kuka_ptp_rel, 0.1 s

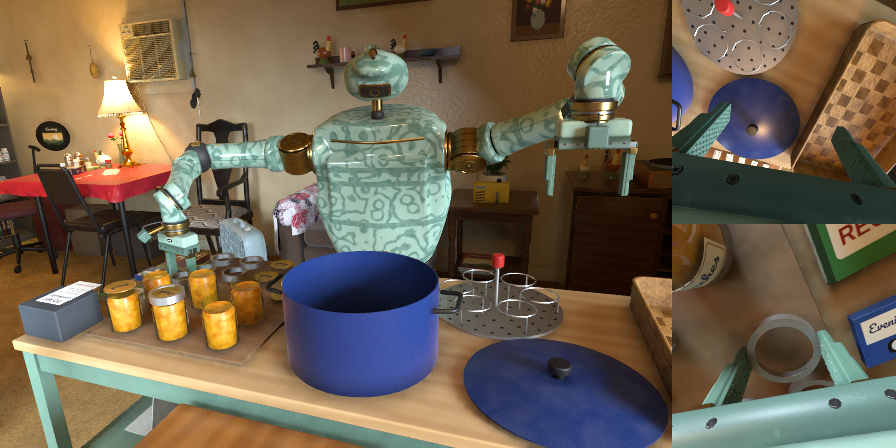R joints 76 92 -76 111 112 -91 -110, 400 -489 817, 1 -1 -100, -38 -92 1, 70. L joints 144 59 -114 79 157 -133 68, 522 434 1083, 0 0 -100, 0 100 0, 110. Torso joints 218. Base. Camera 1428 199 1282, -93 -24 -28, -23 97 -5

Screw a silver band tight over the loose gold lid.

R: PTP_REL {A1 1.65, A2 -0.18, A3 2.84, A4 -0.44, A5 4.44, A6 -5.74, A7 0.16}
R: GRIP(58.2)
L: PTP_REL {A1 -0.04, A2 -0.04, A3 0.01, A4 -0.05, A5 -0.01, A6 0.02, A7 -0.03}
